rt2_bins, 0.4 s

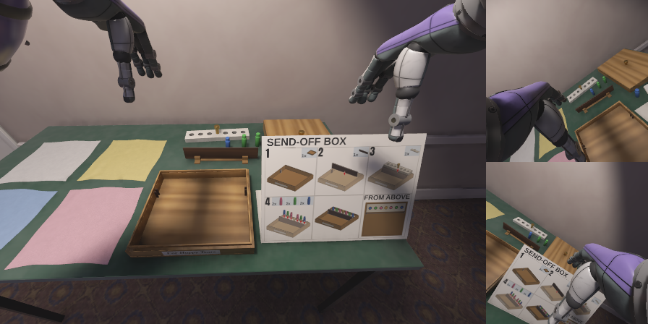R 446 -208 1169, 0 0 -100, 100 0 0, 96, tips 15 -12 123, 21 106 124, 4 106 125, -13 107 122. L 519 179 1192, 0 0 -100, -100 0 0, 96, tips 15 12 123, 21 -106 124, 4 -106 125, -13 -107 122. Base. Head 0 42. Camera 173 0 1310, 74 0 -67, 0 -100 0

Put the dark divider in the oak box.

0 128 128 128 128 128 128 0 128 128 128 128 128 128 128 128 128 128 128 128 128 128 128 128 128 128 0 128 128 128 128 128 128 128 128 128 128 128 128 141 175 129 128 128
